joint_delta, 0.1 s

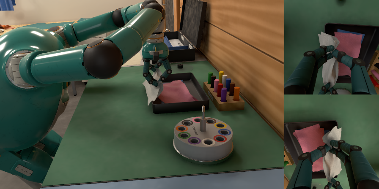R joints 121 73 -65 104 104 -101 -114, 507 -198 97, -1 1 -100, -100 8 1, 0, tips 0 -11 143, 12 4 142, -12 0 146. L joints 132 36 -70 80 -80 100 71, 524 -33 99, 1 0 -100, 100 -7 1, 0, tips 0 10 142, 12 -1 143, -12 -1 146. Torso joints 298. Base. Camera 381 -1054 433, 8 91 -40, 99 -11 -7

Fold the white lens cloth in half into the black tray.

R496486497468485500478500t500521488i500490495m500478487 L499488494463488497472500t500480489i500514492m500522487
